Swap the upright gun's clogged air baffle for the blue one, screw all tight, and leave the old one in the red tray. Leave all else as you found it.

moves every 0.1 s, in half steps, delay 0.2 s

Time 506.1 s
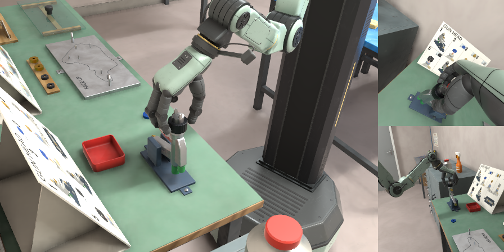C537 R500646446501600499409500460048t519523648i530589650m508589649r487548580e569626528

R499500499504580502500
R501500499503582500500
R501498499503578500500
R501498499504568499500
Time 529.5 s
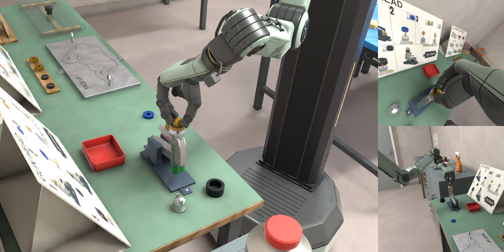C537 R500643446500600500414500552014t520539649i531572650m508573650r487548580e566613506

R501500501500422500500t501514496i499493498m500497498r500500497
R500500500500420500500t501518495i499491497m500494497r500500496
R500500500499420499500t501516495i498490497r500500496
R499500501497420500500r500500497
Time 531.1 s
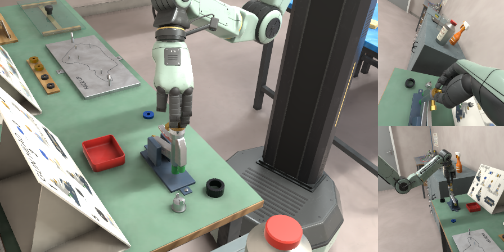C537 R500643446499600500514500401010t520541648i530571650m507569649r486551568e551619527

R499500499501420499500
R499500499501428499500
R501500499501442499500
R501500499501464499500
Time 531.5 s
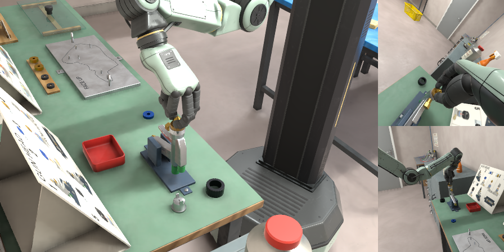C537 R500643446499600499570500428010t520541648i530571650m507569649r486552568e539606518

R501500499501486499500
Rt499515495i499490496m500497499
R501500499503500500500
hold
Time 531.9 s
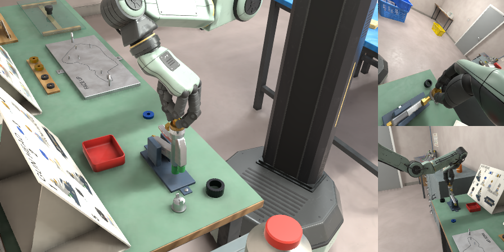C537 R500643446500600499588500452010t521541648i530571650m507569649r486552568e535598513

Ri498491497
Rt500507498i499496499m500498499
Rt500499500i500501500m500501500
hold
R501500499501502499500m500501500
Rt499500500i500501500m500501500
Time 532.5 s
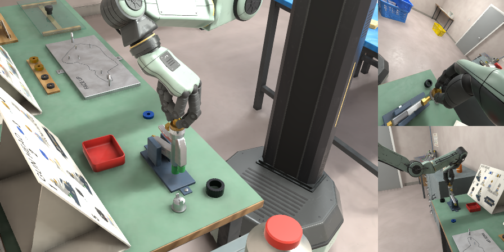C537 R500643446500600499588500452012t520540649i532572650m507570649r486552568e535597512

R500500500500502500500t500499500i500502500m500502500
R501500501500512500500t500495500i500506500m500506500r500499501
R501502501500530500500t500494500m500507501r500498505
R500502503500550500500i499504500r501497508
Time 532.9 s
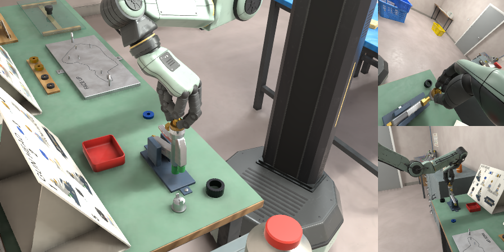C537 R500643446500600500587500451015t520538649i532573650m507571649r486552568e535597512

R500500503500568500500t499499500m501503500r501498508
R501500501500578500500m501501500r500499506
R503500500500582500500
R501500499500582500500r500500502
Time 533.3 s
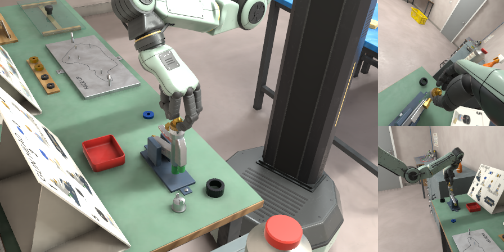C537 R500643446500600500564500423027t520533649i531579650m508578650r487549576e540607519

R501502499500582500500
R500502500500580500500
R500500500500578503500
R503500500500576503500
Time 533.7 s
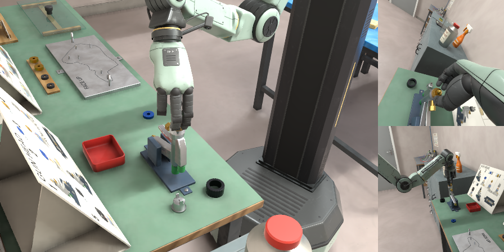C537 R500643446501600500505500400027t519533649i531579650m508579650r486549579e552619528

R503502500501576501500
R501502499501574501500
R500500497501574501500
R501500499501574501500
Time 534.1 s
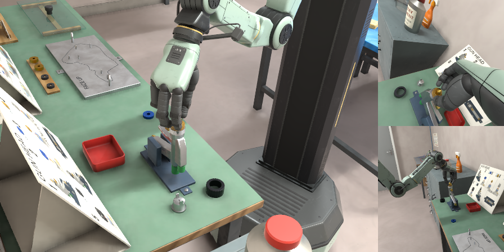C537 R500643446501600500448500415027t519533649i531579650m508579650r487549579e563625530

R501500499501576501500
R500502497504578502500
R500502497504578502500
R500500497503580500500
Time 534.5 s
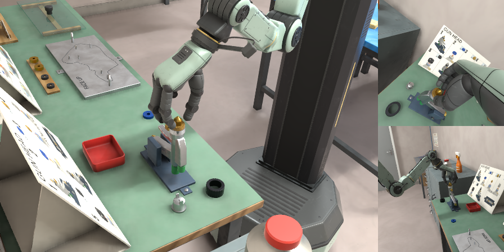C537 R500643446501600499410500457027t519533649i531579650m508579650r487549579e569626526

R499500499503582500500
R500498500503580500500
R501498499503570500500
R501498499503552500500
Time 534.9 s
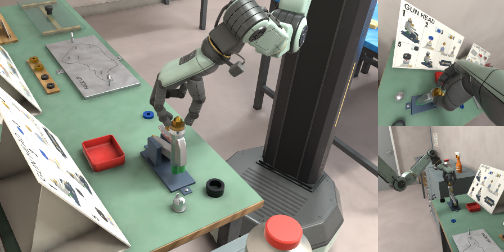C537 R500643446500600499402501517027t519533649i531579650m508579650r487549579e568620515

R501500499503526500500
hold
R501498501501500499500
hold
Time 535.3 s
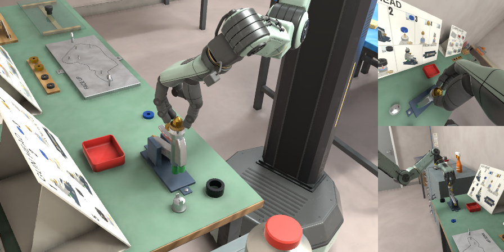C537 R500643446500600499416500554027t519533649i531579650m508579650r487549579e566613506

hold
Rt500503500i500498500m500498500
Rt500506500i500495500m500495500
R500500500m500495500
R500500500500498500500t500505500i500495500m500495500
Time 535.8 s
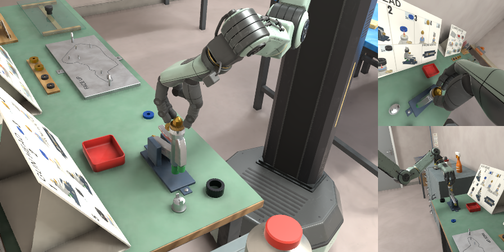C537 R500643446500600500416500554025t519534649i531578650m508578650r487549579e566612506

Rt500505500i500495500m500495500
R500500500500496500500t500505500i500495500m500495500
R500500500500478500500t500503499i500498499m500499499
R500502500500454500500t501509497i499496498m499497498r500500498
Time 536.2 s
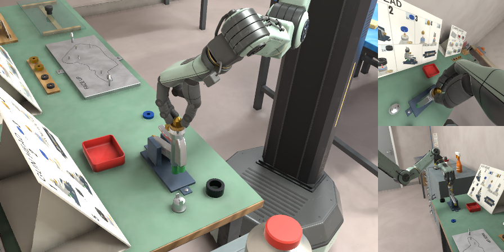C537 R500643446500600500415500553014t519540649i531573650m508572650r487549579e566613506

R500502500500436500500t502515495i499494498m499494497r500500496
R500500500500424500500t502517494i498492497m500493497
R499500501500418500500r500500497
R499500501499418501500m500493497r500500497
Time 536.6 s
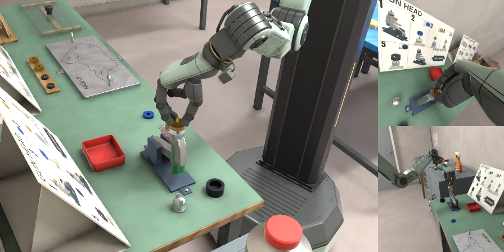C537 R500643446500600500403500524011t520542649i531572650m508571649r487549577e568618513

R497500500497422500500t500516495i499492498r500500497
R497498500499424499500r500501497
R497498500499424499500r500501497
R499500499497424500500
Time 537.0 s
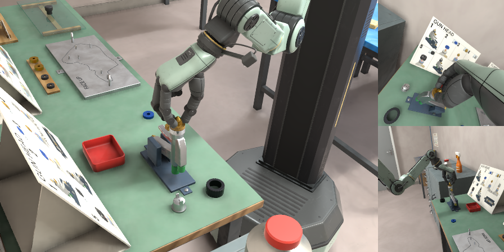C537 R500643446500600501407500463010t520542648i531571649m508570649r487549573e569625525

R499500499499426499500r500501497
R499500499499426499500
R499500499499424499500
R499500499499424499500i498494498r500501499
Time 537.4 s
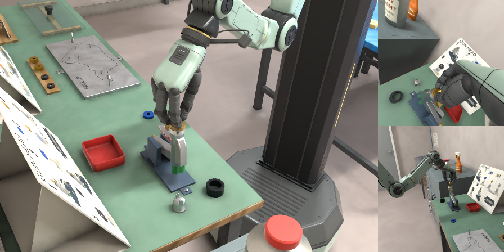C537 R500643446499600501443500418009t520542648i531570650m508570649r487550570e564626530

R499500499500422497500
R499500499500420497500
R499500499500418497500
R499500499501416499500
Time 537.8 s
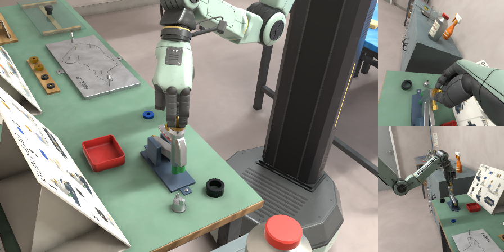C537 R500643446499600500499500400010t520542649i531570650m508570649r487551568e555621529

R500498497501418499500
R500498497501420499500
R500498497501428499500t499516495
R500498497501442499500
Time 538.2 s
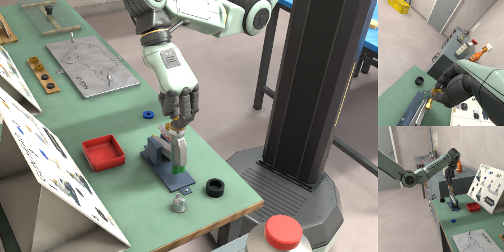C537 R500643446499600500558500419010t521542649i531571650m508570649r487551568e542609521

R501498499501464499500
R501498499501486499500
hold
Rt497516495i499492497
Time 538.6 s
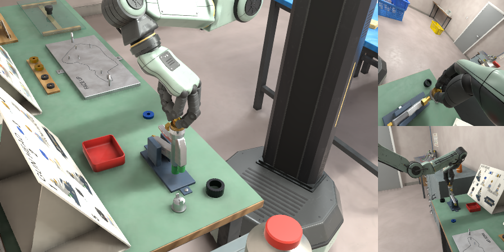C537 R499643446499600499587500451009t521542649i531571650m508570649r487551568e535598513

Rt497515495m500495498
Rt499507498i499497499m500497499
Rt501500500i499501500m500499500
Rt501499500m500501500
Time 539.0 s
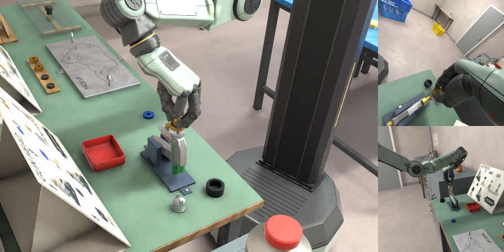C537 R499643446500600499588500452009t520542649i531570650m508570649r487551568e535597512

R501500499i500501500
R501500499501502499500t500500499i500501500m500501500
Rt500499500i500501500m500502500
R500500500500512500500t500496500i500505500m500506500r500499501
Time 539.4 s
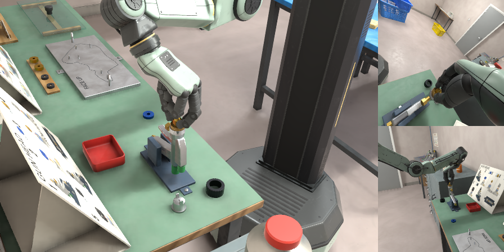C537 R500643446500600499588500452013t521539649i531573650m508571650r487551568e535597512

R501500501500530500500t499493500i500506500m500507500r500498506
R501500501500550500500t499495500r500497508
R500500503500566500500r500498508
R500502503500576500500t499500500r500500506
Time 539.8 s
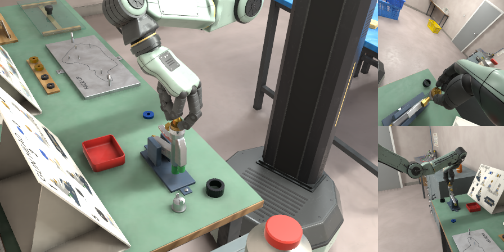C537 R500643446500600500581500442023t521535649i531577650m508577650r487550570e536600514

R501502501500580500500
R503500500500582500500r500500502
R503500497500580500500
R501502499500580503500
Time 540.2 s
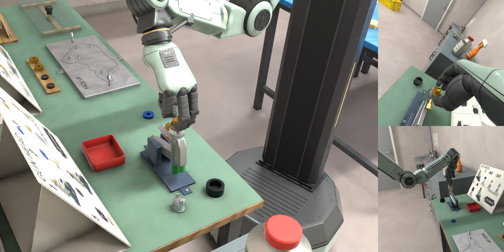C537 R500643446500600500538500407027t520533649i531579650m508579650r487549579e546614524

R500502500500578503500
R503500500500576500500
R501500499501576501500
R501502499501574501500
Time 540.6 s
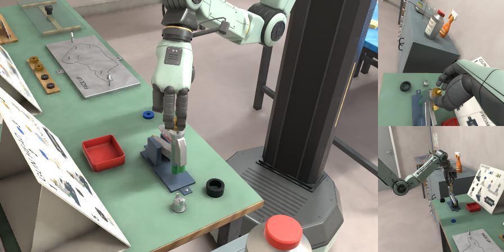C537 R500643446500600500477500403027t519533649i531579650m508579650r487548580e558623530

R501502499501574501500
R500500500501574501500
R501500499501576501500
R501502499503578500500
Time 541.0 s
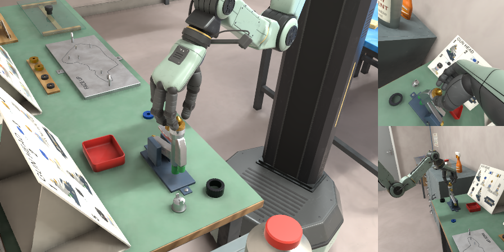C537 R500643446501600499427500432027t519533649i531579650m508579650r487548580e566626529

R500502497504578502500
R500500497504580502500
R500500497503582500500
R501500499503580500500
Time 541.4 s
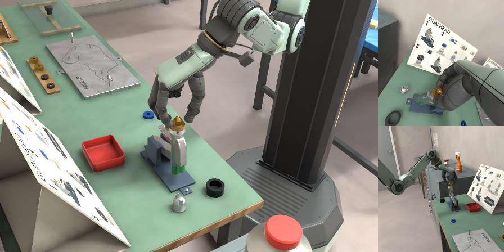C537 R500643446501600499401500484027t519533649i531579650m508579650r487548580e569623522

R501498499503570500500
R500498500503554500500
R500498500503530500500
hold
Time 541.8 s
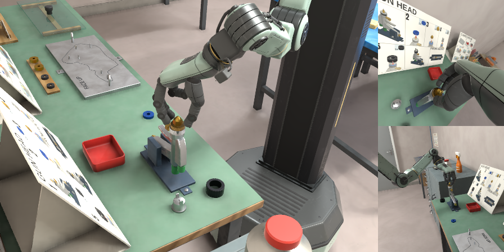C537 R500643446500600499410500543027t519533649i531579650m508579650r487548580e567615509

R500500500501500499500
hold
Rt500503500i500497500m500498500
Rt500506500i500495500m500495500
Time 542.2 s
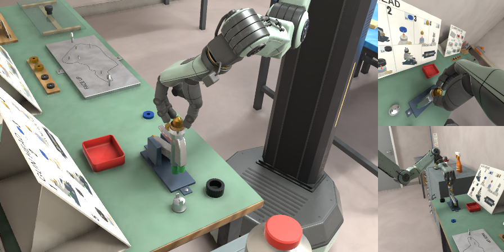C537 R500643446500600500416500554027t519533649i531579650m508579650r487548580e566612506

Ri500495500
R500498500500498500500t500505500i500494500m500495500
Rt500505500i500494500m500495500
Rt500502500i500494500m500495500
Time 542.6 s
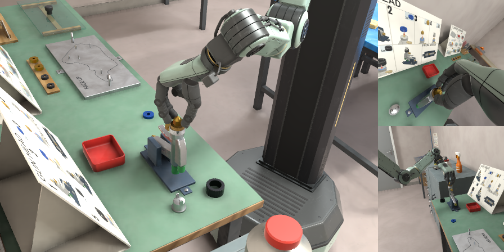C537 R500643446500600500416500554018t519538649i531575650m508575650r487548580e565612506

R500500500500494500500t500502499i499498499m500499499
R501500501500474500500t501509497i499497498m500497498r500500499
R503502500500454500500t501515495i499495497m500495497r500500496
R501500501500434500500t501517494i499492497m500493497
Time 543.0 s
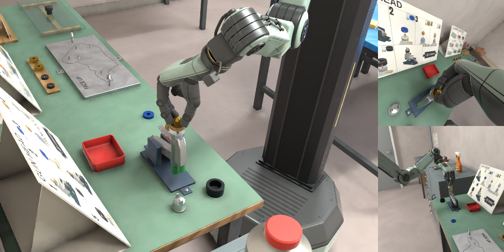C537 R500643446500600500414500552013t519539649i531570650m508571650r487548580e566613506

R499500501500422500500t501516495r500500496
R499500501500420500500i498493498r500500497
R499498501499420499500r500500497
R499500501497420500500r500501497
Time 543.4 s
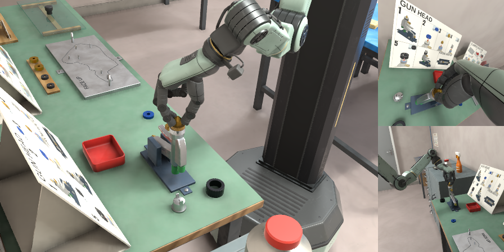C537 R500643446500600501400500507010t520542648i531569649m508571649r487548575e569620516

R499500501497422500500
R499500501499424499500t500515495r500501497
R497500500499424499500
R497500500499424499500r500501497
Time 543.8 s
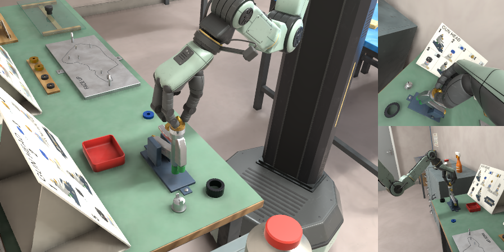C537 R500643446500600501415500448010t520542648i531570650m508571649r487549571e568626527

R499500499499424499500
R499500499499424499500
R499500499499422499500r500501499
R499498499499420499500
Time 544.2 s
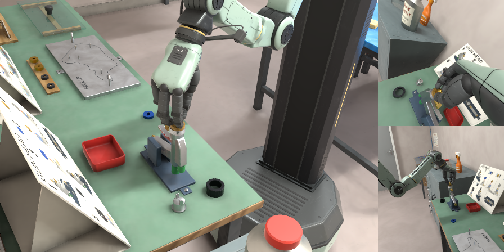C537 R500643446499600501458501409010t520542648i531570650m508571649r487550568e562625530

R499498499500420497500
R499500499500418497500
R499500499500416497500
R499498499501418499500
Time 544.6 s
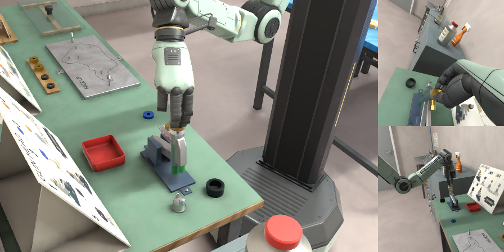C537 R500643446499600500517500401010t520541648i531570650m508571649r487551567e551618527

R499498499501420499500
R500498497500430497500
R500498497501446499500
R500498497501468499500
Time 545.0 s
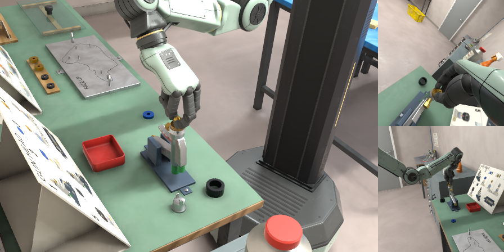C537 R500643446499600500572501431010t520542648i531570650m508571649r487551567e539605518

hold
R501498499
hold
Rt499513496i499494498m500495498
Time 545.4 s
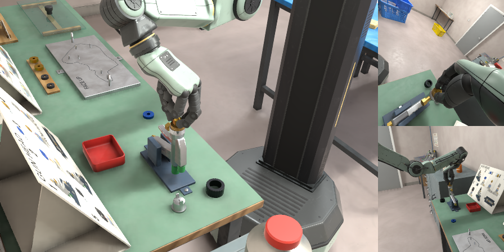C537 R500643446500600499588500452010t521542648i531570650m508571649r487551567e534597512

Rt499505498i500498499m500498499
Rt500499500i500501500m500501500
hold
R501500499500502500500m500501500
Rt500500499i500501500m500501500
R500500500500502500500t500499500i500503500m500503500
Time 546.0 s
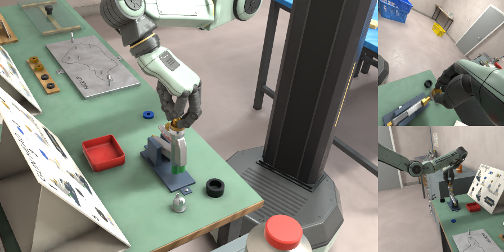C537 R500643446500600500588500452013t521539649i531571650m508572649r487551567e535597512

R500500500500516500500t499495500i500508500m500507500r500499502
R500500500500534500500t499493500i499508500m500506500r500499506
R501500501500554500500t499495500i500505500r500497508
R500500503500572500500t499499500i500501500r500498508
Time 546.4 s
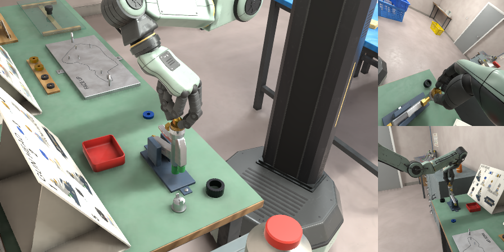C537 R500643446500600500585500447019t521537648i531575650m508576649r487551568e535599513

R500500503500580500500r500499506
R501500501500582500500
R503502500500582500500r500500502
R501502499500580500500
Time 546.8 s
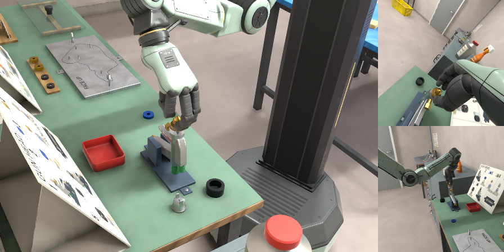C537 R500642446500600500548500412027t519533648i531579650m508579649r487548578e544612522

R501500499500578503500
R501500499500578503500
R503502500501578501500
R501502499501576501500
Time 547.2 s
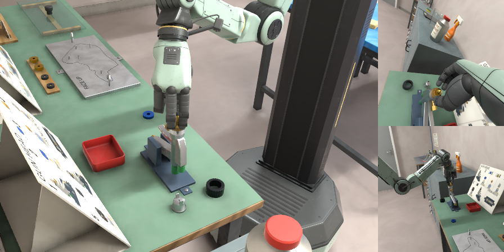C537 R500642446500600500487500401027t519533648i531579650m508579649r487548579e556622529

R501500499501576501500
R501500499501576501500
R501502499501576501500
R499502499501576501500
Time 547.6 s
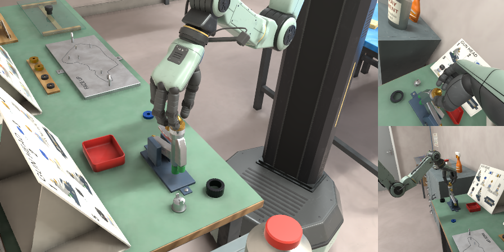C537 R500642446501600500434501425027t519533648i531579650m508579649r487548579e565626529

R499500499501578501500
R501500499503580500500
R501500499504582502500
R500500497504582502500
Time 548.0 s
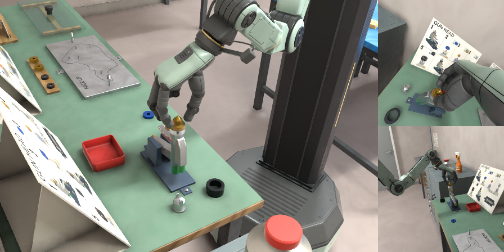C537 R500642446501600499403500475027t519533648i531579650m508579649r487548579e569624523

R500500497503576500500
R501500499503566500500
R500498500504544499500
R500498500501518499500
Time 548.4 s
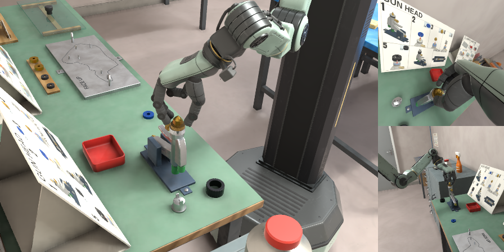C537 R500643446500600499407500536027t519533648i531579650m508579649r487548579e567616511

R501500501501504499500
R501500501
hold
Rt500503500i500498500m500497500
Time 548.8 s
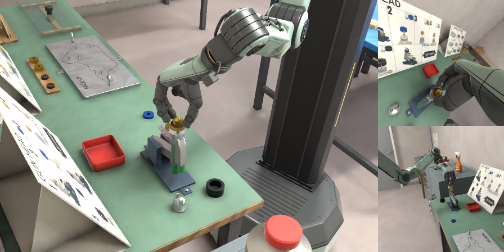C537 R500643446500600500416500554027t519533648i531579650m508579649r487548579e565612506

Rt500504500i500496500m500496500
Rt500504500i500496500m500496500
Rt500504500i500496500m500496500
R500500500500498500500t500503500i500496500m500496500
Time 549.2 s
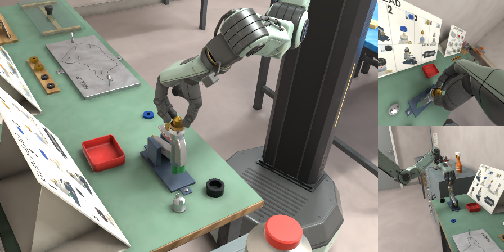C537 R500643446500600500416500554022t519536648i531577650m508577649r487548579e565612505

Rt500503500i500496500m500496500
Rt500504500i500496500m500496500
R500500500500498500500t500501500i499500500m501500500
R500500500500486500500t501506498i499498499m500498499r500500499
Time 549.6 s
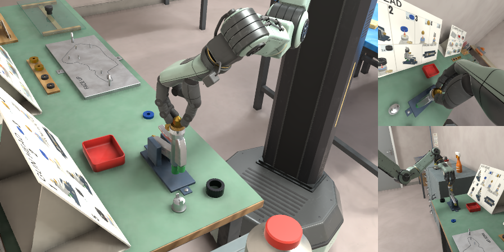C537 R500643446500600500415500553014t519539649i531572650m508572650r487548579e565612506

R500500500500468500500t501512496i499495498m500495497r500500496
R500500500499446501500t501516495i499492498m499493497
R500500500499428501500t501514495i499493498r500500496
R500498500500420500500t501515495m500492497r500500497
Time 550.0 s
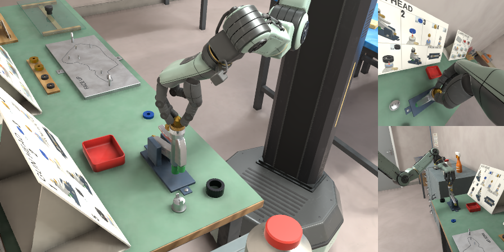C537 R500643446500600501407500537011t520541648i531571650m508571649r487548577e567615508

R499498501499420499500r500500497
R499500501497420500500r500501497
R500500500499422501500i499494498r500501497
R500498500500422500500
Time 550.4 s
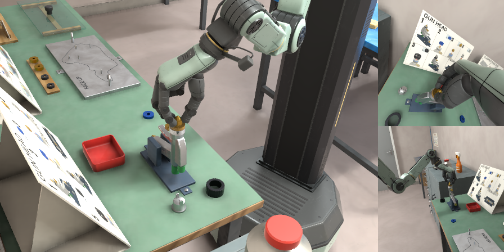C537 R500643446500600501403501478010t520542648i531570650m508571649r487548573e569623521

R499500499499424499500r500501497
R497500500499424499500
R500498500499424499500
R499500499499424499500r500502499
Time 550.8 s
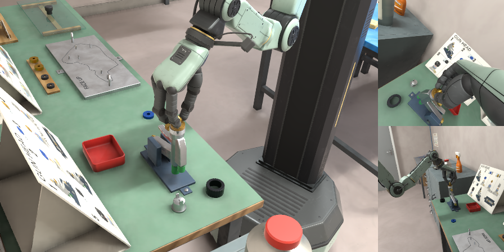C537 R500643446499600501432500427010t520541648i531570649m508571649r487550569e567626529

R499500499499424499500
R500498500499422499500
R499500499500420497500
R499500499501420499500
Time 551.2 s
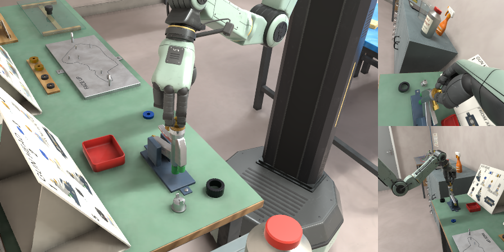C537 R500643446499600500485500401010t520541648i531570649m508570649r487552568e558623530

R499498499501418499500
R499498499500418497500
R499498499501418499500
R501498499500424500500
